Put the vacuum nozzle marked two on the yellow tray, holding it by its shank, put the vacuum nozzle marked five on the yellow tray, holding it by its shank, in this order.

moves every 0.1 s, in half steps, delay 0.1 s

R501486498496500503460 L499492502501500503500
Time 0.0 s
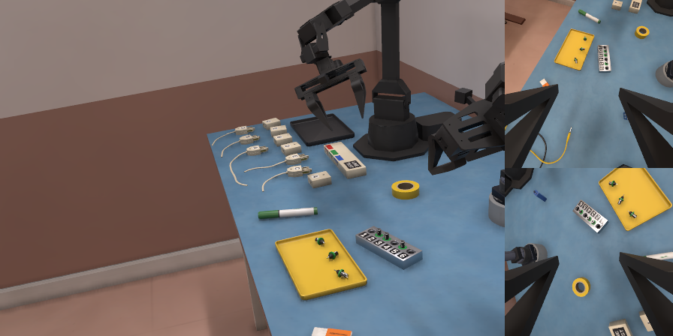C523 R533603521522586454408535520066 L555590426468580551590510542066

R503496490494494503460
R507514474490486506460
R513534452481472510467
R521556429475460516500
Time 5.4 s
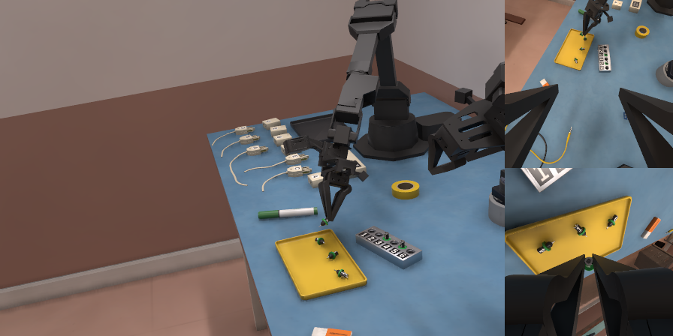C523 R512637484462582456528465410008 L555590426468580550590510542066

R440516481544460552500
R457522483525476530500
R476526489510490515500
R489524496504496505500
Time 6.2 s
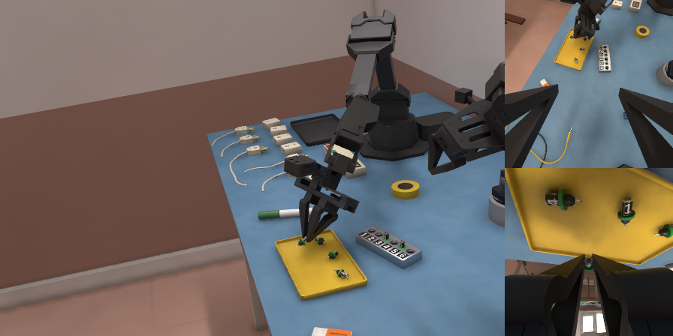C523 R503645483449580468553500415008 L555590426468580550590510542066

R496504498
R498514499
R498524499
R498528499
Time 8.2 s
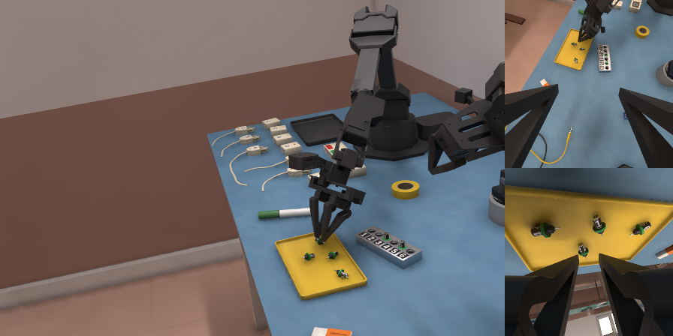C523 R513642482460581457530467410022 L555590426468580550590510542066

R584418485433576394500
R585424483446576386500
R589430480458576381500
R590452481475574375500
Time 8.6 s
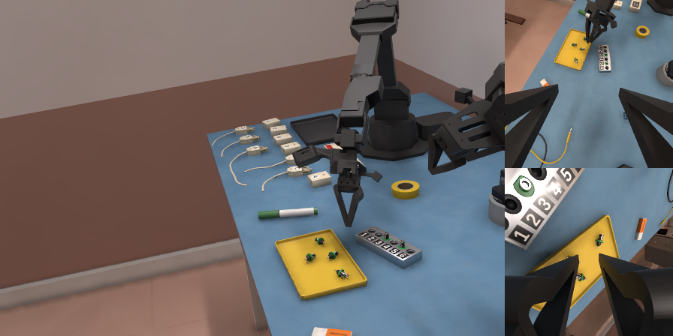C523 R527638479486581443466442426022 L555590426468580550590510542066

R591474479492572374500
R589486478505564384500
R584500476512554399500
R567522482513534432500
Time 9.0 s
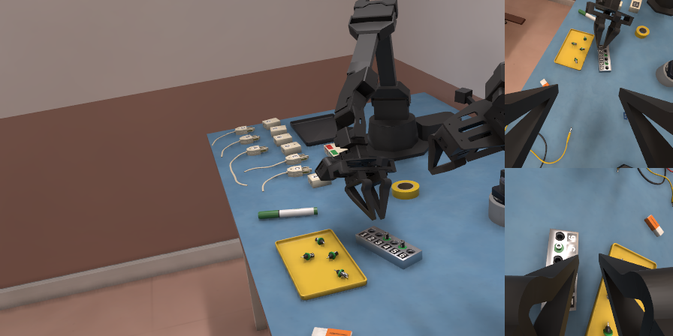C523 R541636477517578440414482453022 L555590426468580550590510542066

R547532489507518463500
R527530492
R514524496
R506514497
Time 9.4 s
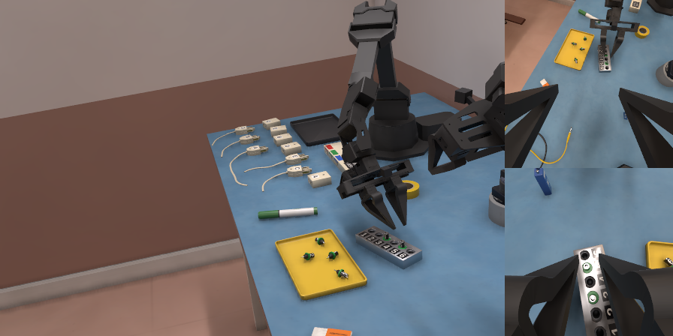C523 R548641476527576441408504462022 L555590426468580550590510542066

R504506497
hold
hold
R504508500499494506500
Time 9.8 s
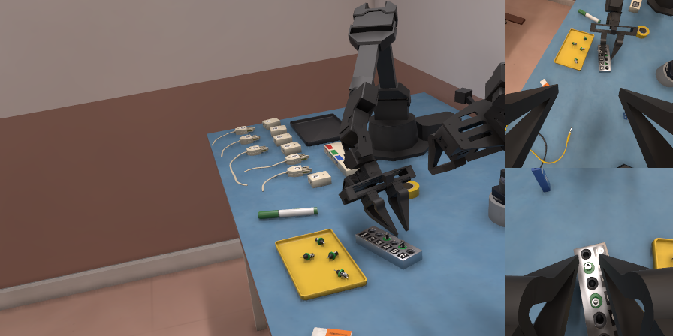C523 R548643476527576441407504463022 L555590426468580550590510542066

R506520501500488512500
R506528501500488512500
R505530498
R504524497498496504500
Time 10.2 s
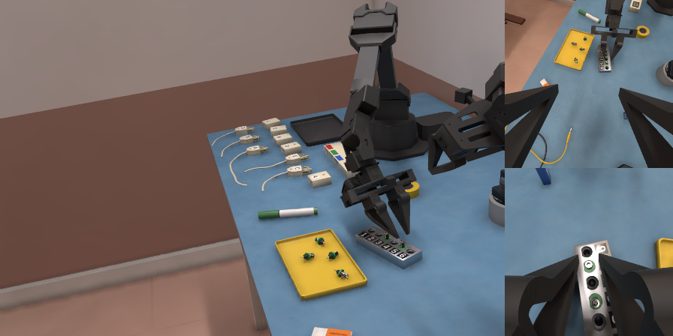C523 R549646476527577443409501459022 L555590426468580550590510542066

R502518496
hold
hold
hold
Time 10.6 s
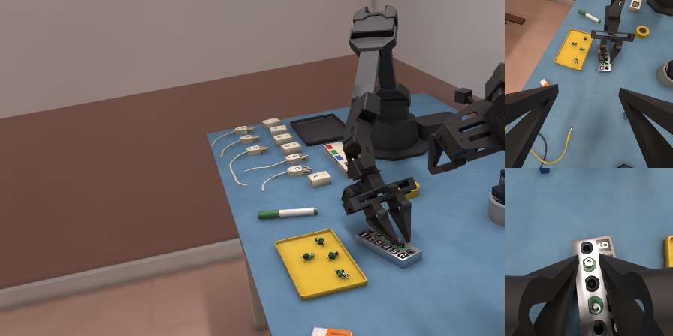C523 R549650476527578443410499457022 L555590426468580550590510542066

R503496499498502499478
hold
hold
R501494498
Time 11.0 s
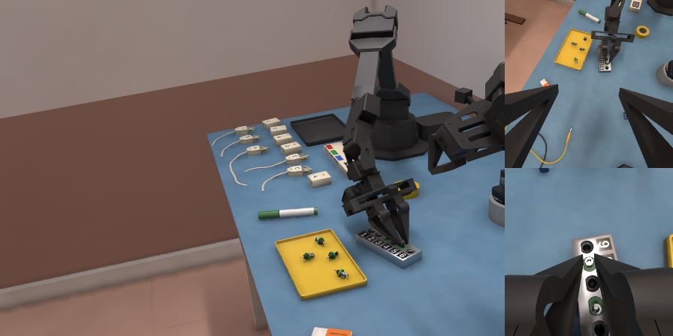C523 R549650476527578443410500457008 L555590426468580550590510542066

R501494498499500502500
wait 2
R500460491494500503500
R499428486491498504500
R489404487488498505500
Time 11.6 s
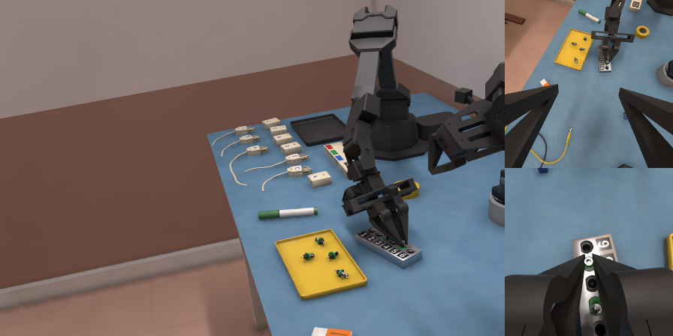C523 R549650476527578443409501458007 L555590426468580550590510542066

R476384489487496511500
R446382502480482537500
R416394515474466568500
R397408525472448596500
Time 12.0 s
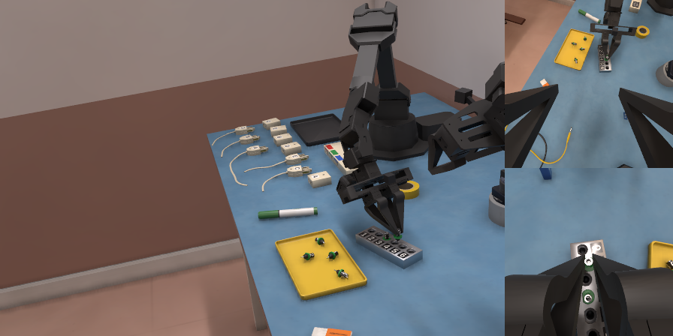C523 R544642477521579443414487450007 L555590426468580550590510542066

R391420532478438614500
R392430534490432622500
R391436532500428624500
R389452528516424621500
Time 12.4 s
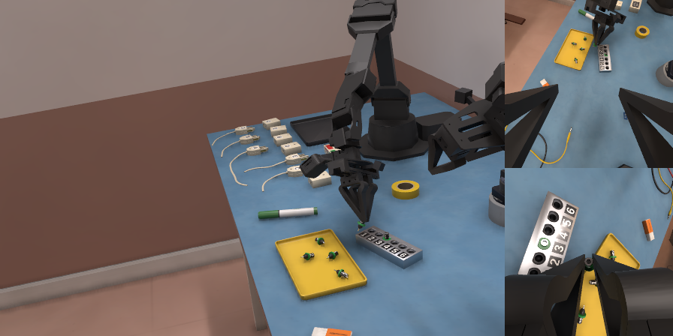C523 R528638483494582442461445426007 L555590426468580550590510542066

R385468526529424617500
R386476529544422611500
R386478529552424604500
R388490530560430590500
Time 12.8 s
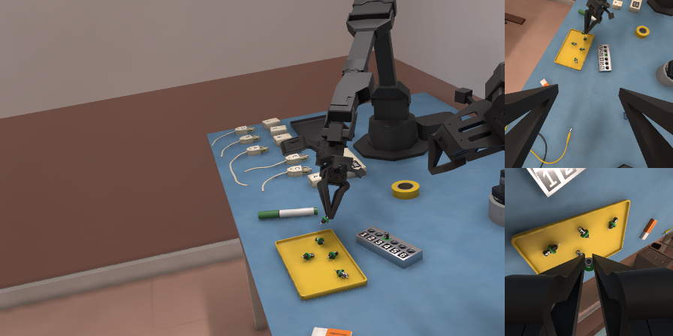C523 R512637488467581452528460413007 L555590426468580550590510542066

R394506531559442576500
R416522524543460551500
R443534517523478529500
R468532508509490512500
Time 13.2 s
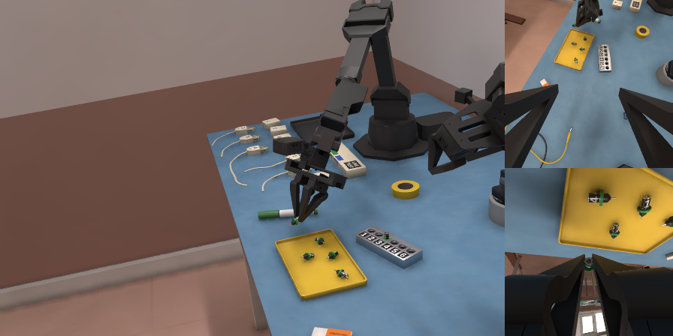C523 R499640493453580464557496418007 L555590426468580550590510542066

R484522500
R491514500
hold
hold
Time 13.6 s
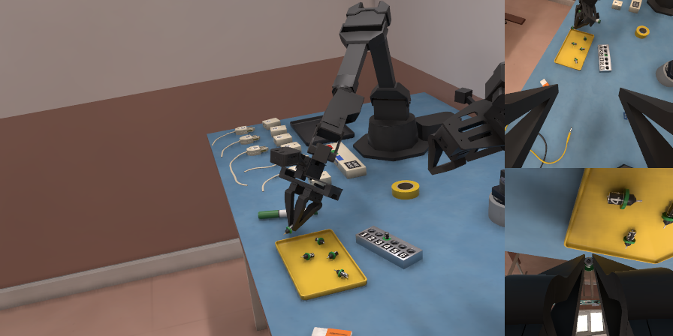C523 R497645493452580464559500419007 L555590426468580550590510542066

hold
R498506499
R498518499
R498528499
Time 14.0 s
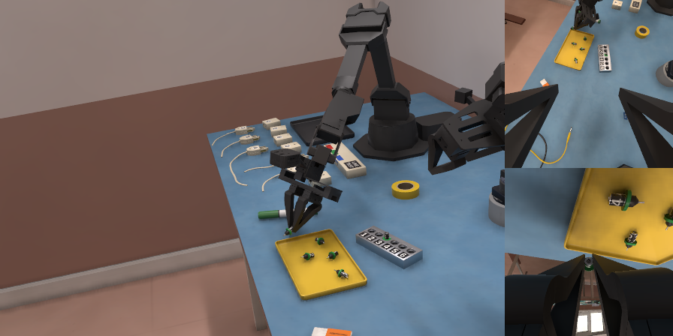C523 R497646493452580464559500419007 L555590426468580550590510542066

R498532499
R498528499
R498524499
R498516499
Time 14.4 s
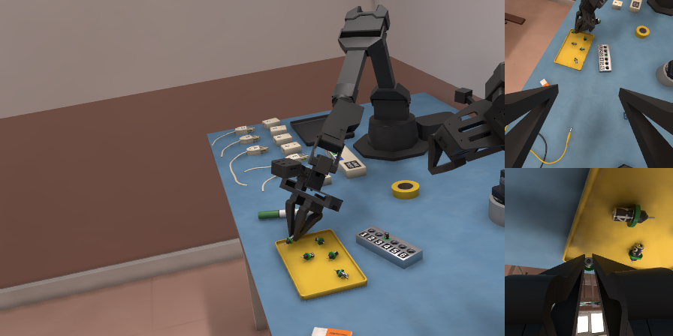C523 R497651493452580464559500419007 L555590426468580550590510542066

R498510499499500502514
hold
hold
R501496498
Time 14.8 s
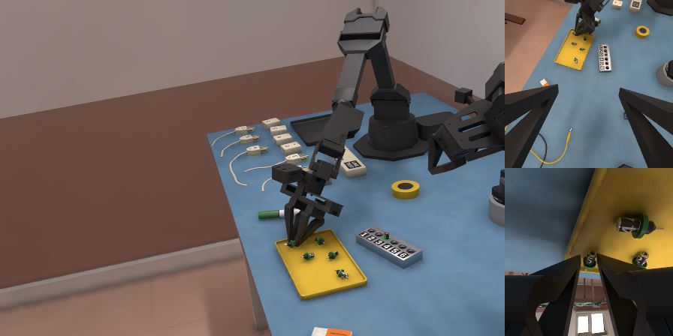C523 R496653494451580465559500419021 L555590426468580550590510542066

hold
hold
hold
R498448492494500503500
R499404490490500506500
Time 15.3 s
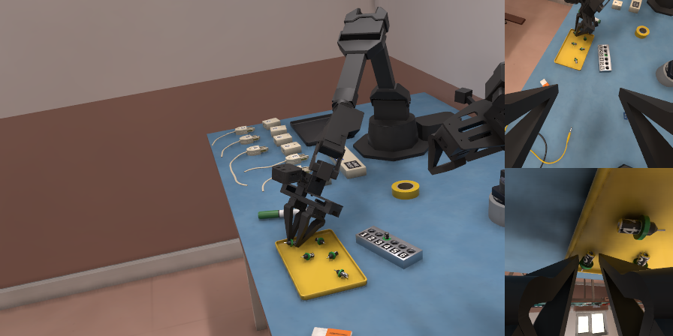C523 R496653494451580465558500419021 L555590426468580550590510542066

R509372500491500504500
R522344510490500506540
R540336519490500506540
R553348532491500504540
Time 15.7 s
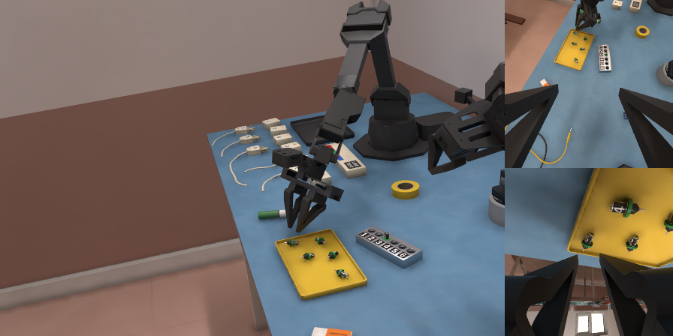C523 R498643495451580465558501419028 L555590426468580550590510542066

R556370535492500502534
R550390534
R539414528492502502500
R530430521
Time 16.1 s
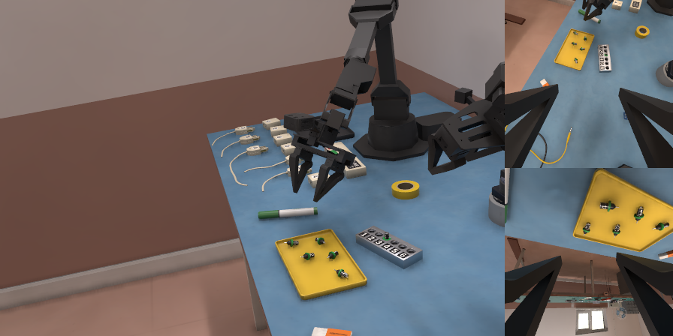C523 R507628501451580465558500419066 L555590426468580550590510542066

hold
hold
R505458503
hold
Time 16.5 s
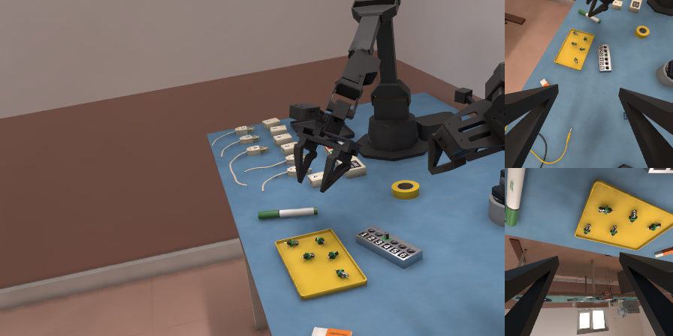C523 R509626503451580466557500418066 L555590426468580550590510542066

hold
hold
hold
hold
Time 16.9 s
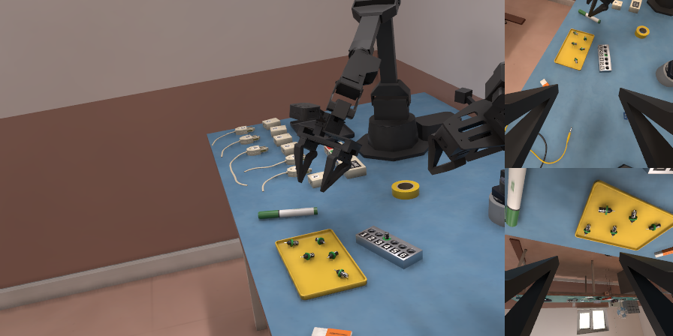C523 R509626503451580466557500418066 L555590426468580550590510542066

hold
hold
hold
hold
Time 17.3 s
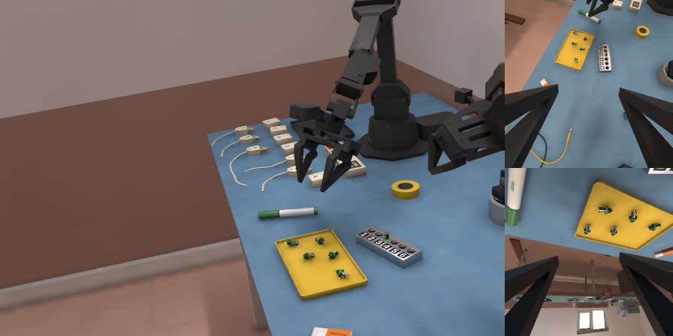C523 R509626503451580466557500418066 L555590426468580550590510542066

done
